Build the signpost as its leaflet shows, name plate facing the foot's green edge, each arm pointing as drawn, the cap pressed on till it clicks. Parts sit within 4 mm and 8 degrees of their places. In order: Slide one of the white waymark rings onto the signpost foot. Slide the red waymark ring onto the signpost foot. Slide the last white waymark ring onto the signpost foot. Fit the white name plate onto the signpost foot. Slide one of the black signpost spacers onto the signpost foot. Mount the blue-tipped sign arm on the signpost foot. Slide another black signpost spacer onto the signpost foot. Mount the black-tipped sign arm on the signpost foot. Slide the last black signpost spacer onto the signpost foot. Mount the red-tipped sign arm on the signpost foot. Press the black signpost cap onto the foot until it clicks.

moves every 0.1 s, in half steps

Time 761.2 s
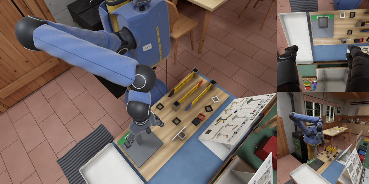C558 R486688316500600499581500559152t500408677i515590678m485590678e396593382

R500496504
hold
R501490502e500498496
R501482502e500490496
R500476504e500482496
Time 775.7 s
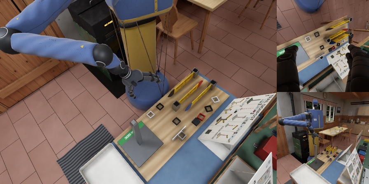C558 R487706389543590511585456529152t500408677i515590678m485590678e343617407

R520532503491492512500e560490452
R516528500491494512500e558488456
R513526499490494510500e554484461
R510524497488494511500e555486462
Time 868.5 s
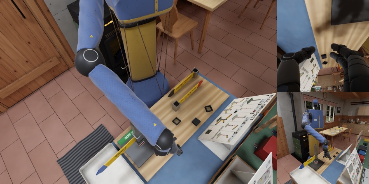C558 R523754324530589533445489583048t500464677i515534678m485534679e433626376

R527528600507504492500i500503500m500503500
R526528598507504492500t500498500
R524528599507506492500t500498500i500503500m500503500
R526526598504506491500t500498500
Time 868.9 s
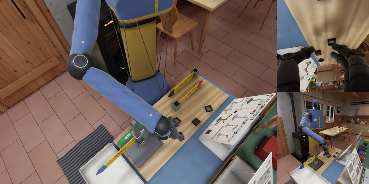C558 R531761348537586535448488584054t500462677i515537678m485537679e421634379

R524528595504504491500t500497500i500502500m500502500
R521536589505504493500t500498500
R519542579505504493500
R514544554
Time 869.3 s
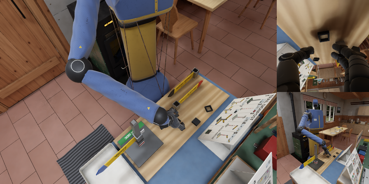C558 R537770366542583536450488585057t500460677i515539678m485539679e414645383

R506544527503502496500
R502528512
hold
hold
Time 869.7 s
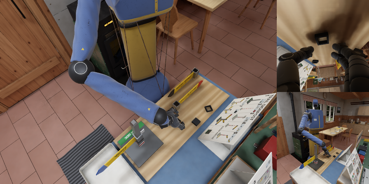C558 R538775368543582537450488586057t500460677i515539678m485539679e414649385

hold
R494514501t500501500i500499500m500499500
R491528500500498500500
R492530502t500504499i500497499m500496499
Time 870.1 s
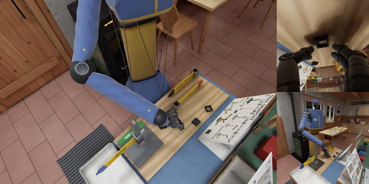C558 R537779368543582537449488585056t500460677i515538678m485538679e415651385

R496524500t500502500i500498500m500498500
Rt500504499i500497499m500497499
R497502502t500501500i500499500m500499500
Rm500500499
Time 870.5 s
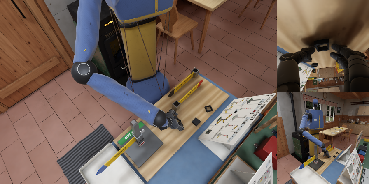C558 R537781368543582537449488585050t500463676i515536678m485535678e416652386

Rt500503500i500496500m500496500
Rt500511500i500488500m500489500
hold
Rt500511500i500488500m500489500
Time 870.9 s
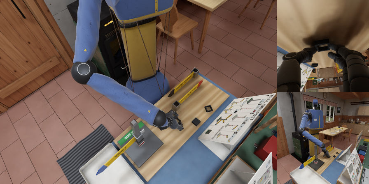C558 R537781368543582537449488585036t500470677i515530679m485526678e416652386

Rt500500499i500499500m500501500
Rt500503498i500496498m500501499
Rt500507497i500493497m500499499
Rt500507498i500494498m500498499
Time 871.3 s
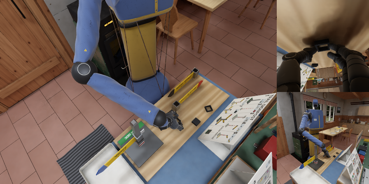C558 R537781368543582537449488585035t500470676i515530678m485525677e417652386

Rt500505499m500499500
Rt500503500i500495499m500501500
hold
hold
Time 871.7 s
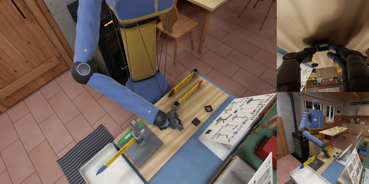C558 R537781368543582537449488585035t500470676i515530678m485525677e416652386

R497466502
R496430500
R485408494t500504499
R474402491t500505499i500494499m500499500
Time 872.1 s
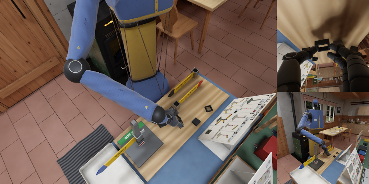C558 R535766367543583536450488586035t500470677i515530678m485525677e410646384

R468398484t500506498i500493498
R465398483t500507498i500492498m500498499
R464396481t500507498i500491498m500497500
R461396480t500508497i500490497m500497499
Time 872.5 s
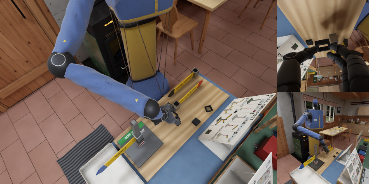C558 R528746363543583536450489586034t500471676i515530678m485524677e399634382

R461398480t500508498
R462398482t500509498i500489498m500498500e483444494
R462398482t500508498i500488497m500498500e488438491
R461398480
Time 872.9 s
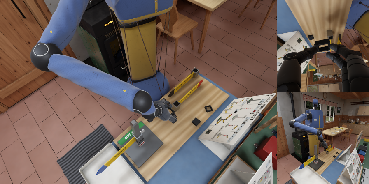C558 R519720358543582536450489586031t500472676i515531678m485521676e390620382

R459400480
R455400477
R451404475
R445410471
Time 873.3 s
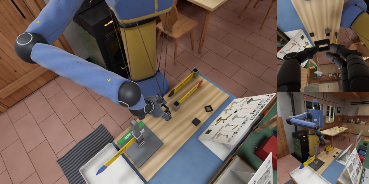C558 R509699353543582536450489586031t500472676i515531678m485520676e381608383

R435420466
R427428461e491446505
R420440456e494432501
R413452452e497440502
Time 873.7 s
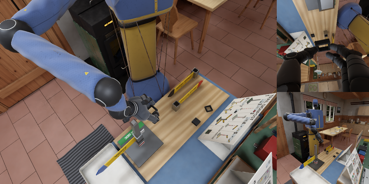C558 R496685345543582537449488585031t500472676i515531678m485520676e373596386

R410468450t500506498i500488497m500501500e498446501
R410484450t500507498e506452499
R424492458t500506498e513468495
R445500471t500507498e520480491
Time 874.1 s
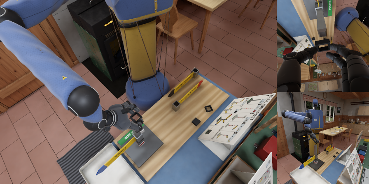C558 R477680334544582537449488585031t500472676i515531678m485521676e369585389

R469502485i500487497m500499500e525488488
R490500499t500504499i500490497m500502500e527492487
Ri500491498m500502501e531502485
Rt500502500i500492498m500504501
